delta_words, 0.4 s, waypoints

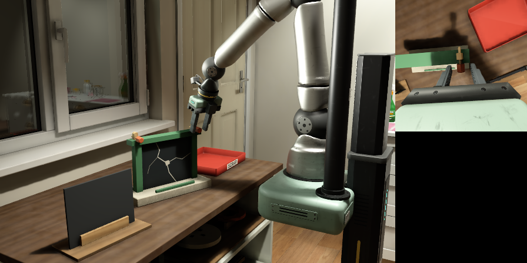R 4 296 1450, -22 94 26, 78 0 63, 45. Camera 515, 0 21 98, 100 0 0

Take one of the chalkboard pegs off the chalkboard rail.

R right 0 tipaway 0 close 40
